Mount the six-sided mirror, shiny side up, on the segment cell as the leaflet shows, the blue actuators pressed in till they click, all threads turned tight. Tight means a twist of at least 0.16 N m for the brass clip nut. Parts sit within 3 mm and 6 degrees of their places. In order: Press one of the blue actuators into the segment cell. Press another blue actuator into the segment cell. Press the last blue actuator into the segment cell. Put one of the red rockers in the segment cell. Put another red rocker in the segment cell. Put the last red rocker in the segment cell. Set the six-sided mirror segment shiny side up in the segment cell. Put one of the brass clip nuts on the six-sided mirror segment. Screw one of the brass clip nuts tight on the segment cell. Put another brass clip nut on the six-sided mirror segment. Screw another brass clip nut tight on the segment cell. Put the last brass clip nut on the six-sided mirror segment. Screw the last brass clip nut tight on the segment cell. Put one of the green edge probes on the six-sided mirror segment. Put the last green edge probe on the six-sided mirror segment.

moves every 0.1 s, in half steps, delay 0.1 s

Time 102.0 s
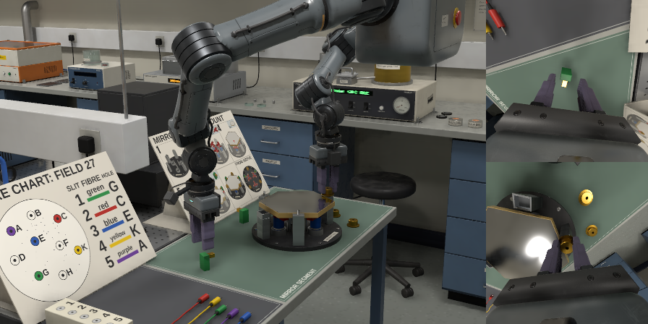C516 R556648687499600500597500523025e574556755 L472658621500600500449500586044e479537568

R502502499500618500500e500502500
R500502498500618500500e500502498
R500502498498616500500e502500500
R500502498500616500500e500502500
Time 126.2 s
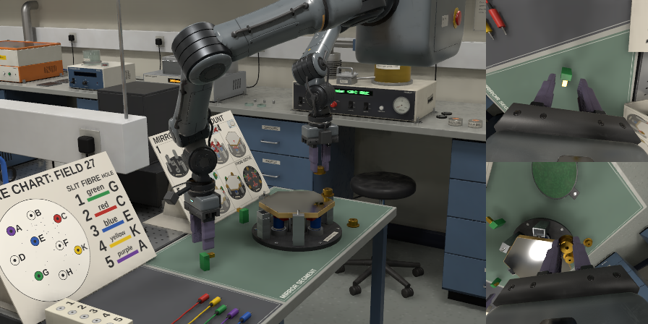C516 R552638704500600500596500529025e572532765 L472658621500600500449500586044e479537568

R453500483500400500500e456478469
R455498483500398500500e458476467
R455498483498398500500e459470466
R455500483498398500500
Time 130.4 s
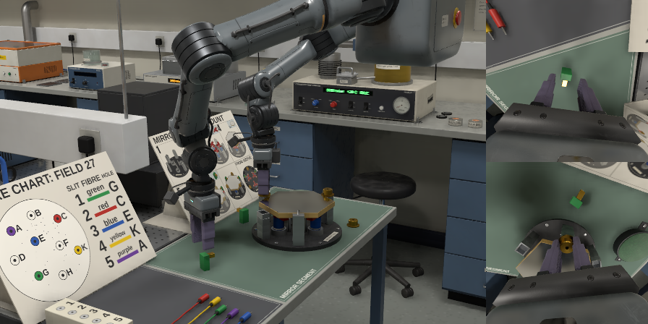C516 R512648689500600500512500599025e555549739 L472658621500600500449500586044e479536568

R500502500500618500500
R500502500500616500500e511518498
R500502500500616500500e504508499
R500502500500616500500e500502500
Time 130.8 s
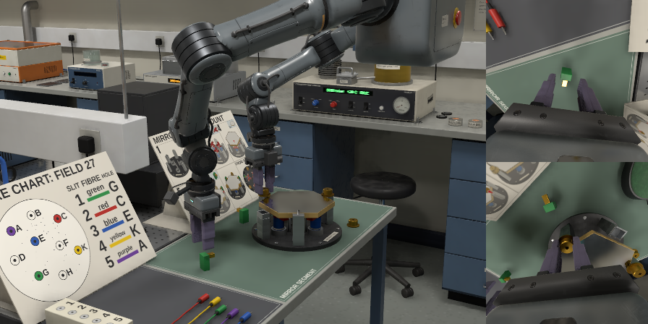C516 R512648689500600500585500553025e559555739 L472658621500600500449500586044e479537568

R500502500500618500500e498498500
R500502498500618500500e502504499
R500502498500616500500e500502498
R500502498500616500500e498500500
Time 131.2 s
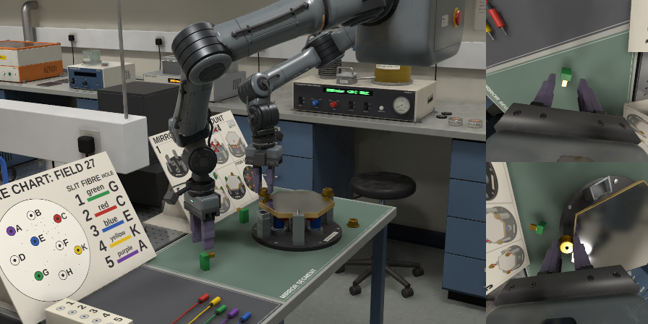C516 R512648689500600500595500467025e560555739 L472658621500600500449500586044e479536568

R500502498500618500500e500502498
R500502498500618500500e497498497
R498504500500608500516
R498504500500568500500
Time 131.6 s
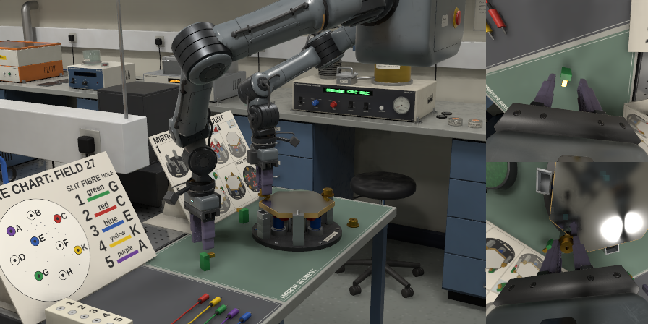C516 R512648689500600500525500403025e559555739 L472658621500600500449500586044e479536568

hold
hold
hold
R500500498
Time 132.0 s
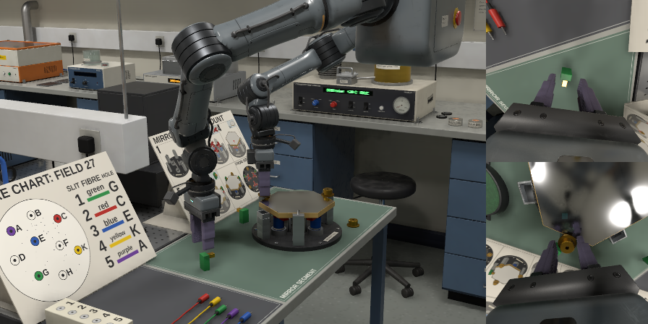C516 R512649689500600500505500400041e560557738 L472658621500600500449500586044e479537568

R500498498500492500500e493486503
R500498500500452500500e478462507
R500496502500406500500
R500498502500386500500
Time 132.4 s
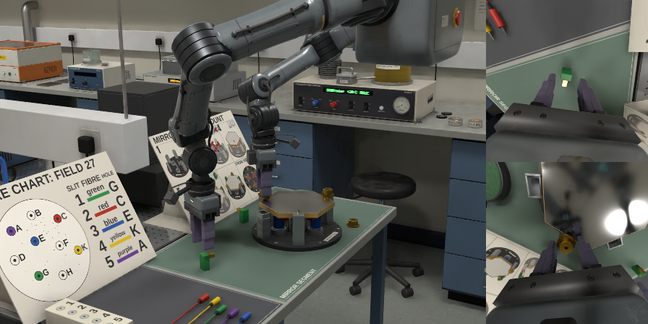C516 R512649689500600500520500402041e558553739 L472658621500600500449500586044e479537568

R500500500500384500500e480462499
R500500498500384500500
R500498500500384500500
R500500500500382500500
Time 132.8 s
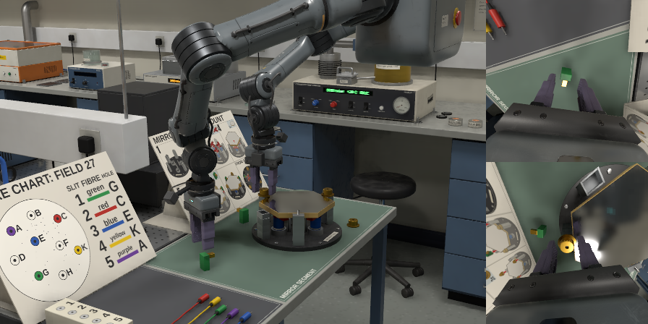C516 R512648689500600500593500463041e553545739 L472658621500600500449500586044e479536568

R500500500500384500500
R500500500500384500500
R500500500500382500500
R500500500500384500500
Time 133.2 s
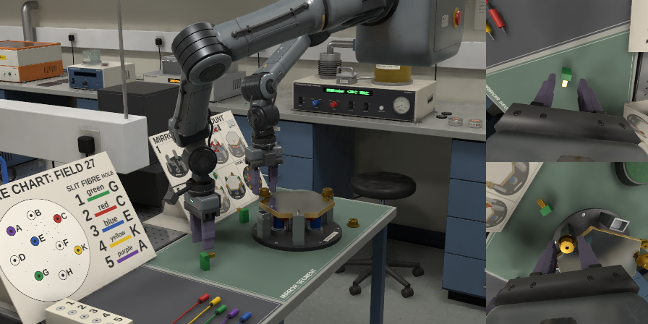C516 R512649689500600500587500548041e550538737 L472658621500600500449500586044e479537568

R500498500500384500500
R500498500500382500500
R500500500500384500500e490480489
R500500500500384500500e499500498
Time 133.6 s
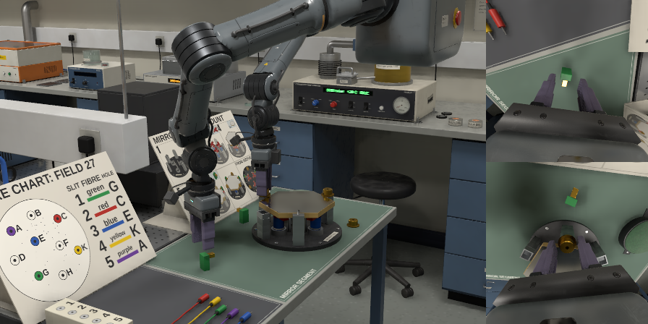C516 R512648689500600500528500596041e545530734 L472658621500600500449500586044e479537568

R501500502500384500500e498496500
R500500500500384500500e497492497
R500500500500384500500e499500498
R500500500500384500500e500500500
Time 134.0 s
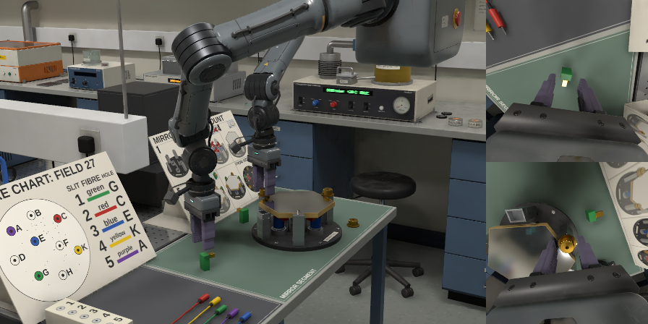C516 R512648689500600500444500583041e545529733 L472658621500600500449500586044e479537567

R500500502500382500500e501504502
R500500500500382500500e501504502
R500500500500392500460e499496498
R500500500500432500500
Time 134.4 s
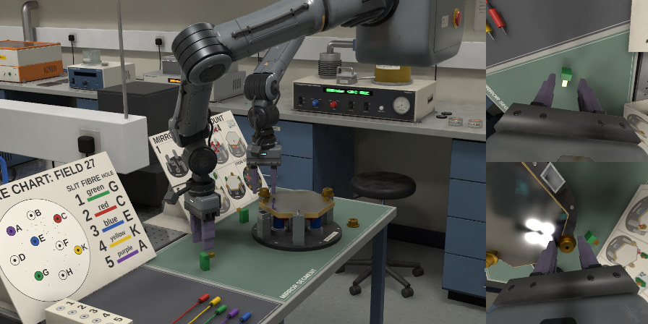C516 R512648689500600500400500498041e545529733 L472658621500600500449500586044e479537567

hold
hold
hold
hold
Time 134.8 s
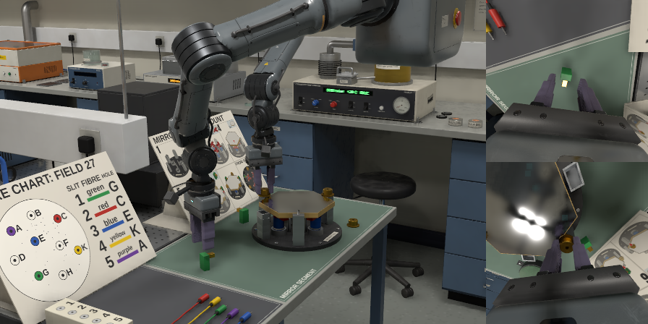C516 R512648689500600500402500479025e544528732 L472658621500600500449500586044e479537568

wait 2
R500500498500548500500e518538519
R500500500500598500500
R500500500498616500500
R500500500498618500500
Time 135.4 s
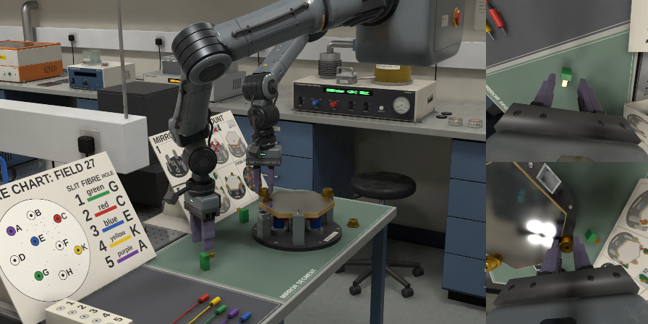C516 R512648689500600501403500525025e548534736 L472658621500600500449500586044e479536568

R500500500500618500500
R500500500500616500500
R500500500500616500500e515528506
R500500500500616500500
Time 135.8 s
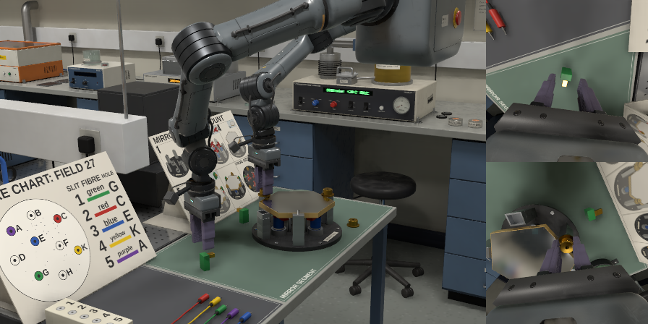C516 R512648689500600500459500591025e552543738 L472658621500600500449500586044e479536568

R500500500500618500500
R500500500500618500500
R500500500500616500500
R500500500500616500500
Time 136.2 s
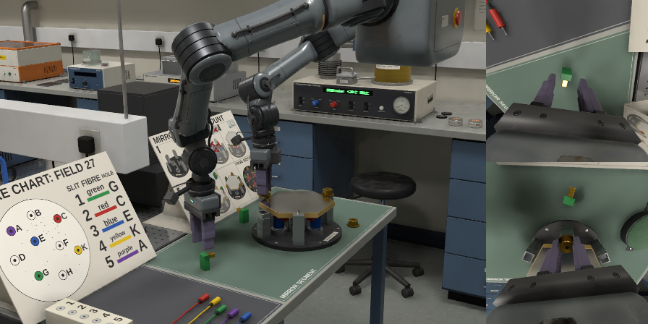C516 R512648689500600500544500590025e556550739 L472658621500600500449500586044e479537568

R500500500500616500500e515526497
R500500500500618500500e504506499
R500500500500618500500e500502500
R500500500500616500500e498500500
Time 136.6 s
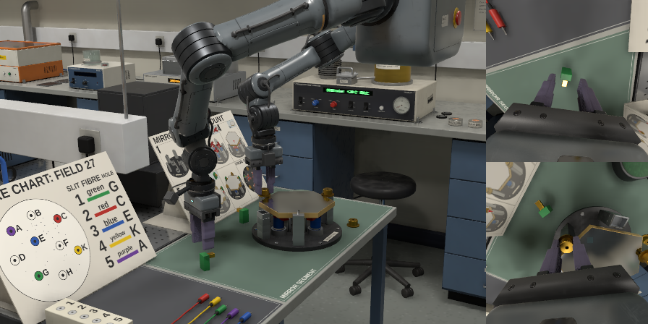C516 R512648689500600500598500522025e559555739 L472658621500600500449500586044e479536568

R500500500500616500500e500498500
R500500500500616500500e500500498
R500500500500618500500e498498500
R500500500500618500500e500502500
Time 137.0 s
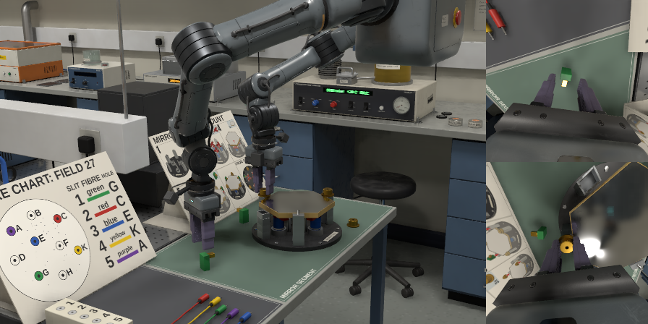C516 R512648689500600500579500438025e559555739 L472658621500600500449500586044e479536568

R500500500500616500500e500504498
R500500500500608500516e496496499
R500500500500568500500
R500500500500524500500
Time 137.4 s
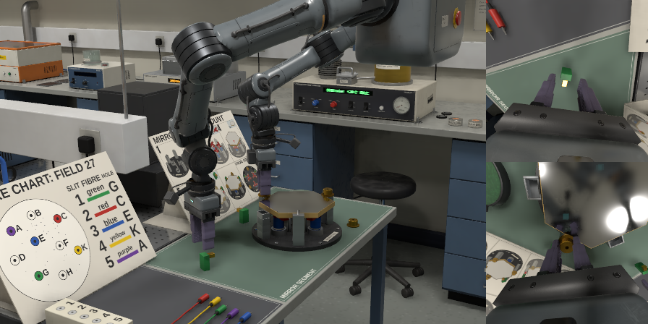C516 R512649689500600500516500401025e559555739 L472658621500600500449500586044e479537568

hold
hold
hold
R500500500500492500500
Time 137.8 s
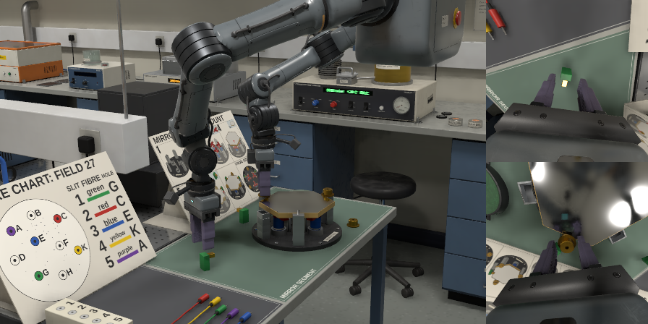C516 R512649689500600500505500400041e559555739 L472658621500600500449500586044e479537568

R500500500500452500500e487480501
R500500500500408500500
R500500500500386500500
R500500500500382500500
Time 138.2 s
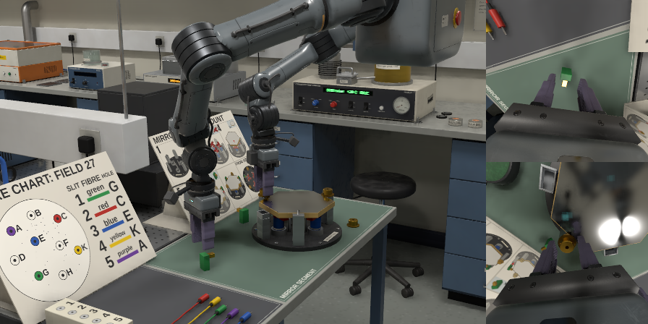C516 R512649689500600500550500413041e557551739 L472658621500600500449500586044e479537568

R500500498500382500500e478462497
R500500498500384500500
R500498500500384500500
R500498502500384500500e478462491
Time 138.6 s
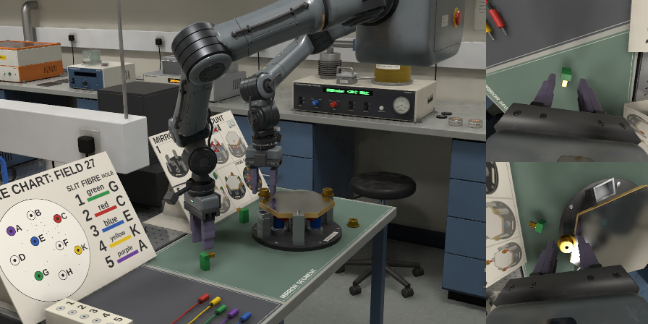C516 R512649689500600500599500484041e553544738 L472658621500600500449500586044e479536568

R500500500500384500500
R500500500500382500500
R500500500500382500500e477458482
R500500500500384500500
